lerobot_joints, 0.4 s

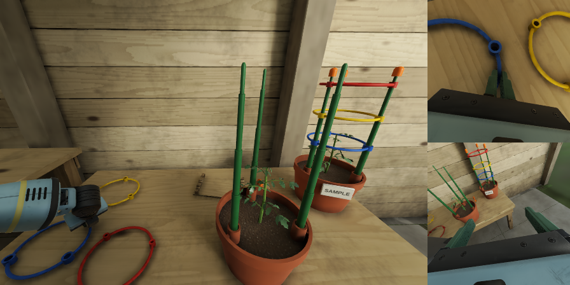R joints 78 91 55 123 -60 109 35, 235 -395 1202, 88 21 -43, 24 -97 2, 110. L joints 88 96 -80 103 49 -70 -69, 365 699 677, 3 58 -82, 100 -6 0, 8. Torso joints 251. Base. Head 32 22. Camera 240 49 1189, 79 49 -37, 52 -85 0
{"right_j1.pos": 78.1, "right_j2.pos": 90.8, "right_j3.pos": 55.1, "right_j4.pos": 123.1, "right_j5.pos": -60.1, "right_j6.pos": 108.8, "right_j7.pos": 35.3, "right_grip.pos": 100, "left_j1.pos": 87.9, "left_j2.pos": 96.3, "left_j3.pos": -80.1, "left_j4.pos": 103.1, "left_j5.pos": 49.5, "left_j6.pos": -69.5, "left_j7.pos": -69.2, "left_grip.pos": 8, "t1.pos": 251.1, "forward.pos": 0.0, "left.pos": 0.0, "turn_left.pos": 0.0, "pan.pos": 31.6, "tilt.pos": 21.9}

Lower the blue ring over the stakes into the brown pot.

{"right_j1.pos": 78.1, "right_j2.pos": 90.8, "right_j3.pos": 55.1, "right_j4.pos": 123.1, "right_j5.pos": -60.1, "right_j6.pos": 108.8, "right_j7.pos": 35.3, "right_grip.pos": 100, "left_j1.pos": 96.5, "left_j2.pos": 99.9, "left_j3.pos": -77.6, "left_j4.pos": 111.5, "left_j5.pos": 53.3, "left_j6.pos": -73.9, "left_j7.pos": -77.9, "left_grip.pos": 0, "t1.pos": 251.1, "forward.pos": 0.1, "left.pos": -0.1, "turn_left.pos": 0.0, "pan.pos": 31.5, "tilt.pos": 21.9}
